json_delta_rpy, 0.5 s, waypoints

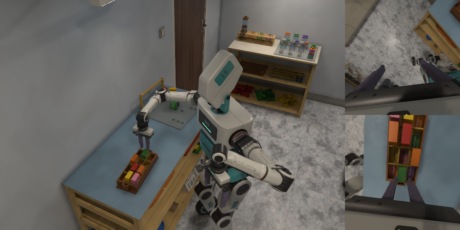R 444 -285 120, 1 0 -100, 65 -76 1, 35. L 330 400 376, 0 0 -100, 0 -100 0, 128. Base. Camera 830 1096 1481, -31 -73 -61, -91 41 -2

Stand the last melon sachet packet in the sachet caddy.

{"right": {"position": {"x": -92.1, "y": -157.3, "z": 32.5}, "rotation": {"roll": 0.1, "pitch": 0.4, "yaw": -27.9}, "grip": 0.34}, "left": {"position": {"x": -0.2, "y": -0.4, "z": 0.3}}}
